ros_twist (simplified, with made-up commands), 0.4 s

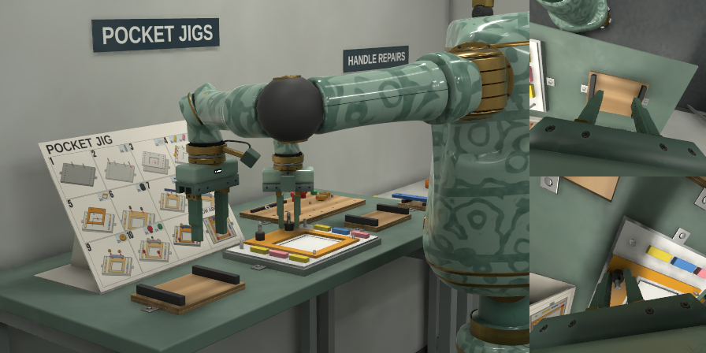R 468 -147 42, 0 0 -100, -96 -26 0, 23. L 487 264 126, 0 0 -100, 35 94 0, 50. Base. Camera -39 1518 479, 31 -93 -19, -95 -32 -2

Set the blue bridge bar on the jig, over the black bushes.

right_twist: {linear: {x: -0.002, y: 0.000, z: 0.034}, angular: {x: 0.01, y: -0.02, z: 0.07}}
right_gripper: {position: 0.035}
left_twist: {linear: {x: 0.000, y: 0.000, z: 0.000}, angular: {x: 0.00, y: 0.00, z: 0.00}}
left_gripper: {position: 0.050}
cmd_vel: {linear: {x: 0.000, y: 0.000}, angular: {z: 0.000}}
